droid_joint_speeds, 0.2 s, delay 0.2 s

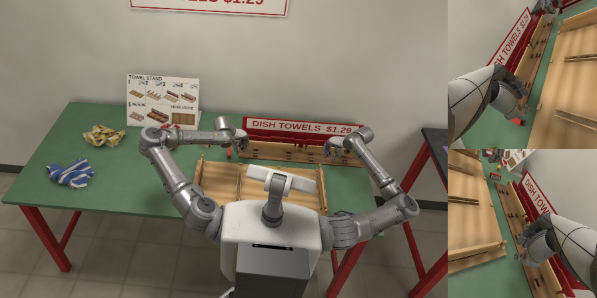R joints 42 60 -24 105 79 -75 -5, 664 -320 126, -1 0 -100, 70 71 -1, 20, tips 16 32 134, 25 69 136, 6 69 136, -11 69 131. L joints 85 62 -88 113 74 -41 32, 664 127 125, -1 0 -100, -70 71 1, 20, tips 16 -32 134, 24 -69 136, 7 -68 135, -12 -70 131. Torso joints 642. Base. Camera -608 98 1363, 71 6 -70, 10 -99 1

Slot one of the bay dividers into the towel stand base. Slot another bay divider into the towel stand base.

[0.15, -0.16, -0.14, -0.26, -0.49, 0.01, 0.58, 0.81, 0.000, 0.000, 0.000, 0.000, 0.000, 0.000, 0.000, 0.000, 0.000, 0.000, 0.000, 0.000, 0.07, -0.54, 0.04, -0.44, -0.31, -0.45, 0.81, 0.80, 0.000, 0.000, 0.000, 0.000, 0.000, 0.000, 0.000, 0.000, 0.000, 0.000, 0.000, 0.000, 0.000, 0.000, 0.000, 0.00]
